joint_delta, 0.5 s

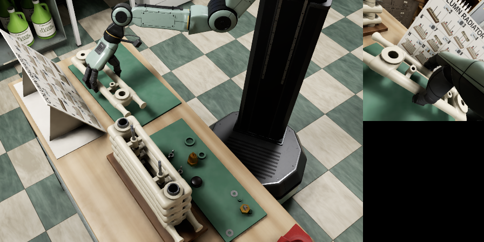R joints 69 27 68 25 -68 -45, 403 -568 67, 0 0 -100, 88 -47 0, 82, tips 20 6 149, 31 107 150, 9 106 150, -13 52 67. Torso joints 792. Base. Camera 1227 77 1126, -56 -23 -79, -38 93 0

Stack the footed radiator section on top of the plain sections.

R444449710466367594485t502542494i499478499m499477496r500500500 B500500500
